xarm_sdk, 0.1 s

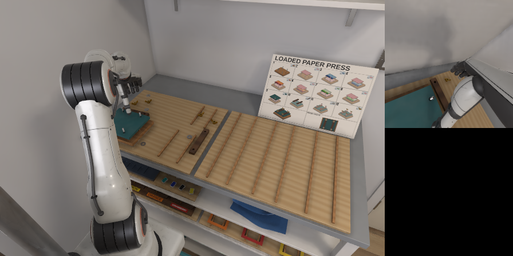R 616 417 91, 0 -2 -100, 81 59 -1, 136, tips 21 -27 169, 30 160 170, 6 160 171, -17 161 166, -40 158 138. Base. Camera -103 -316 742, 66 36 -66, 44 -90 -5
arm.set_servo_cartesian([615.7, 417.4, 90.7, -179.3, 1.1, 125.9])
arm.set_gripper_position(850)
arm.move_thumb(21.4, -26.8, 169.0)
arm.move_index(29.8, 159.5, 170.1)
arm.move_middle(5.9, 160.4, 171.4)
arm.move_ring(-17.5, 161.1, 165.9)
arm.move_little(-39.7, 158.1, 138.2)
base.move(0.0, 0.0, 0.0)

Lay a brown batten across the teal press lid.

arm.set_servo_cartesian([635.4, 426.3, 91.9, -180.0, 0.5, 135.6])
arm.move_thumb(21.5, -26.7, 169.0)
arm.move_middle(5.9, 160.4, 171.5)
arm.move_little(-39.7, 158.1, 138.3)
